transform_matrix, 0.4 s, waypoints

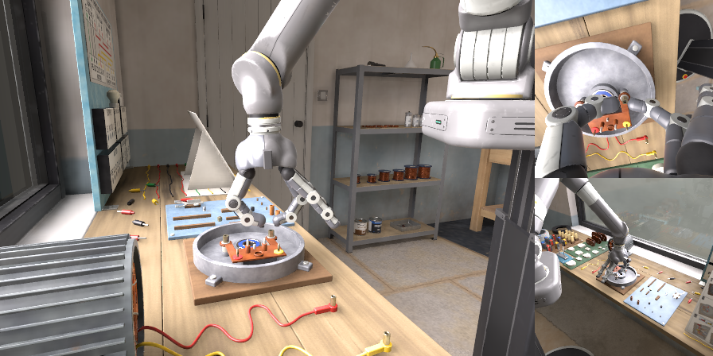R 473 209 60, -5 -1 -100, -96 -29 5, 12, tips 0 -19 158, 30 121 160, 0 16 161, -30 118 163. Base. Camera 339 792 286, 23 -95 -22, -97 -23 0
matrix: 0.286 -0.957 -0.051 0.473 -0.958 -0.286 -0.013 0.209 -0.003 0.053 -0.999 0.060; gripper: 0.012; thumb: 0.000 -0.019 0.158; index: 0.030 0.121 0.160; middle: 0.000 0.016 0.161; ring: -0.030 0.118 0.163
base: 0.000 0.000 0.000

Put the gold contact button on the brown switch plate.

matrix: 0.775 -0.632 -0.027 0.523 -0.632 -0.774 -0.029 0.163 -0.002 0.040 -0.999 0.054; thumb: 0.000 -0.020 0.158; index: 0.030 0.123 0.158; middle: 0.000 0.017 0.161; ring: -0.030 0.124 0.158
